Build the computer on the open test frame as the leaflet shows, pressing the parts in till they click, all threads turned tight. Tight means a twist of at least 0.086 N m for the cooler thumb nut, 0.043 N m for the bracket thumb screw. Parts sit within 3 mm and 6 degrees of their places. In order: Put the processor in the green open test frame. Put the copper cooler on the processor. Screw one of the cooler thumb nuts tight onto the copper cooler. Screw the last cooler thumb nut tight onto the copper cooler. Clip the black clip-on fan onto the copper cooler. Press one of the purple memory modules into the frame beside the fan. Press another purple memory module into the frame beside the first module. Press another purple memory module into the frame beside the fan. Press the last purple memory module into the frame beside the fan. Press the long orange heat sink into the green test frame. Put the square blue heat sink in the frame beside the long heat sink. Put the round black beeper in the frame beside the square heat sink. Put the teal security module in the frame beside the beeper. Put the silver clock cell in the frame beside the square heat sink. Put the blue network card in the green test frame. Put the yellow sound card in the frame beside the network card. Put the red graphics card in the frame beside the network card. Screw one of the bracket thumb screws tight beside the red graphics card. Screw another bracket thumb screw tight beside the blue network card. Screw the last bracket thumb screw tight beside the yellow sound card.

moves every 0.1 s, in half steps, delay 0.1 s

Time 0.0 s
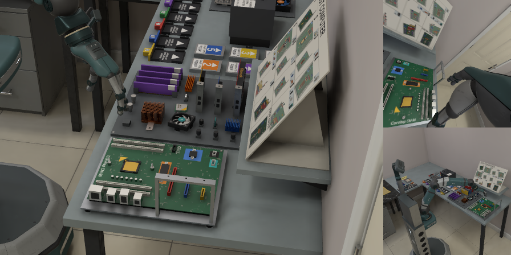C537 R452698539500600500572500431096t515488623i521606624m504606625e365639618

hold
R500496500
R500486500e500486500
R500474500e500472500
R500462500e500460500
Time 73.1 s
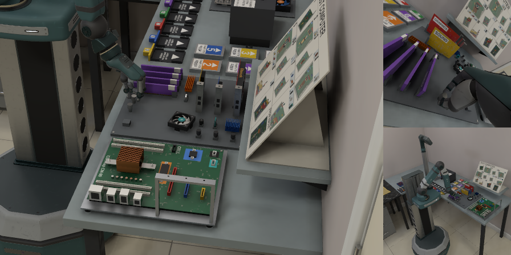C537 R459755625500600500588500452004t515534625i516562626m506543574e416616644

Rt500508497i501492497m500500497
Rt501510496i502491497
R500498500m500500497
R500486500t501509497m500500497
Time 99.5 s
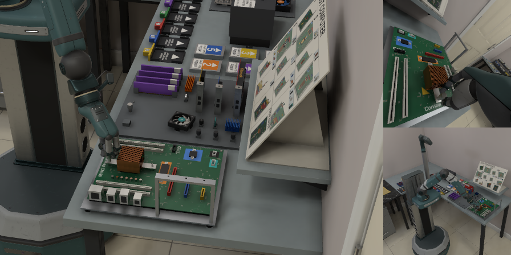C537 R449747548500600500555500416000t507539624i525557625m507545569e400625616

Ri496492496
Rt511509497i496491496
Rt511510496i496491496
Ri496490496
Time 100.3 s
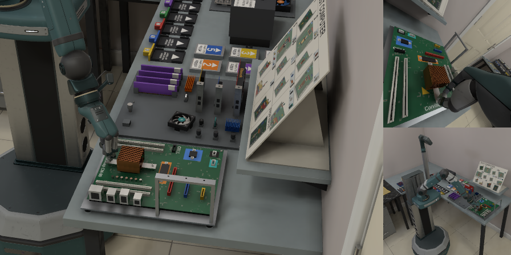C537 R449747548500600500555500416003t515535624i516560625m507545569e400625616

Rt503495500i499505500
hold
R500498500i500503500
Rt500499500i501501500
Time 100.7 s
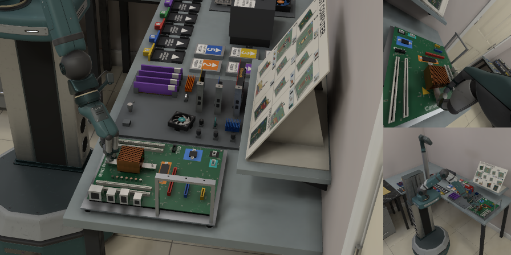C537 R449747549500600500555500416009t517530624i515565625m507545569e400625616

Rt499500500
Ri499500500
Rt498499500i499499501m500500502
hold
Rt499502500i500500501m500499505
Rt499504500i500495500
Ri501494500
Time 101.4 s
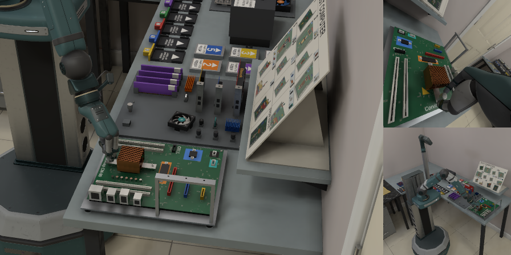C537 R449747549500600500555500416010t516530624i515565626m507544572e400625616

Rt500504500i501494500
Rt500504500i500499499
Rt500502499i500496498m500500499
Rt501505498i501492497m500500498
Rt501509497i502488497m500500497
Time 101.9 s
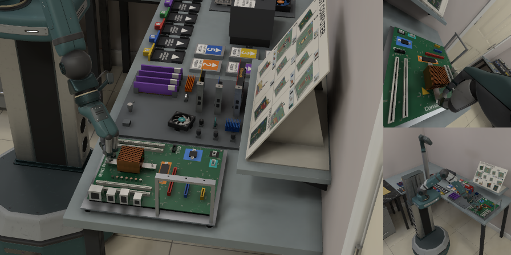C537 R449747549500600500555500416004t515534624i515561625m507544574e400625616

Rm500500497
Rm500500497
Rm500500497
Rm500500497
Rm500500497
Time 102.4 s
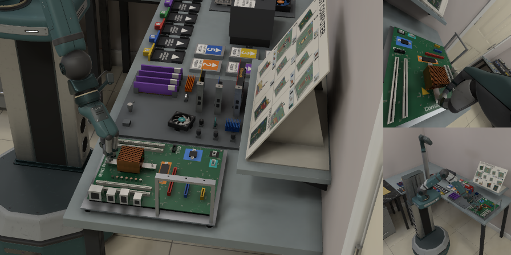C537 R449747548500600500555500416003t515534624i516560626m507544570e400625616

hold
Rm500500497
hold
Rm500500497
hold
